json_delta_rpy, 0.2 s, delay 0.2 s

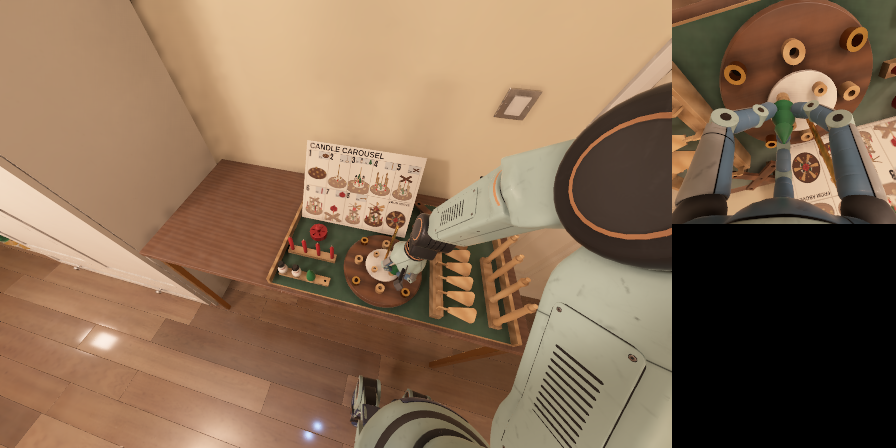R 381 123 104, 12 12 -99, 68 71 17, 20, tips 0 -18 146, 15 9 146, -16 9 146. Base. Camera 44 228 743, 57 15 -81, 25 -97 0

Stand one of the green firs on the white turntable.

{"arm": {"grip": 0.03}}
